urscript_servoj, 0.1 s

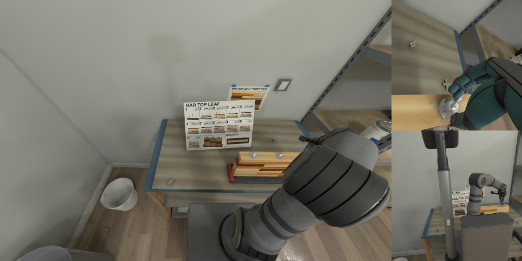R joints 16 4 -39 114 19 29 -25, 345 -335 225, -1 1 -100, 73 -68 -1, 19, tips -3 25 102, 18 58 105, 7 56 105. Torso joints 591. Base. Head 0 47. Camera 19 159 713, 68 0 -73, 0 -100 0
servoj([0.2738, 0.0613, -0.6851, 1.9817, 0.3277, 0.5120, -0.4356])
rq_move(194)
set_thumb([-0.003, 0.025, 0.102])
set_index([0.018, 0.058, 0.105])
set_middle([0.007, 0.056, 0.105])
set_torso([0.591])
set_base([0.000, 0.000, 0.0000])
set_head([0.0000, 0.8190])

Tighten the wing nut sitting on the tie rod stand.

servoj([0.4203, 0.1182, -0.6483, 1.9098, 0.6946, 0.7067, -1.0634])
rq_move(95)
set_thumb([0.013, 0.005, 0.104])
set_index([0.017, 0.070, 0.106])
set_middle([0.005, 0.070, 0.105])
set_base([0.000, 0.000, -0.0001])
